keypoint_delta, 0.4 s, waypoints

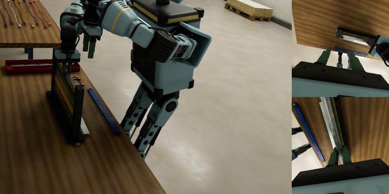R -261 698 1327, 0 100 1, -88 1 -47, 14. L -146 487 1155, -1 100 0, -47 -1 88, 58. Base. Camera 946, 10 49 87, 98 -20 0

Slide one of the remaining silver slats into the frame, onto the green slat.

R501508500486500493510500507 L500500500 B499500500
